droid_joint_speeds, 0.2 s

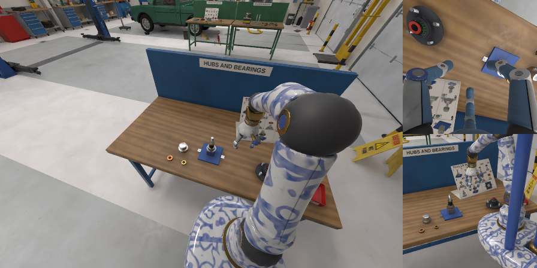R joints 3 14 -3 111 1 55 -73, 462 -34 208, 0 1 -100, 40 92 1, 71, tips 0 -44 146, 38 22 146, -38 22 146. Torso joints 578. Base. Camera 19 156 761, 67 4 -75, 6 -100 0

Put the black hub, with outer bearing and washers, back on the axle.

[0.44, -0.07, -0.18, 0.22, 0.05, -0.15, -0.64, 0.49, 0.000, 0.000, 0.000, 0.000, 0.000, 0.000, 0.000, 0.000, 0.000, 0.000, 0.000, 0.000, 0.00]
